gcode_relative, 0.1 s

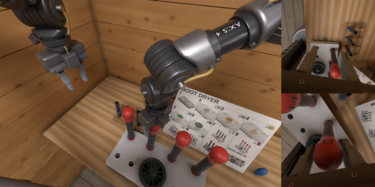R 358 -5 272, -1 -1 -100, 73 -68 0, 60. L 409 268 424, 0 0 -100, 87 -49 0, 44. Base. Camera 130 12 697, 68 10 -73, 14 -99 0

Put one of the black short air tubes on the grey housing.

T1 G91 G1 X0.1 Y0.0 Z8.5
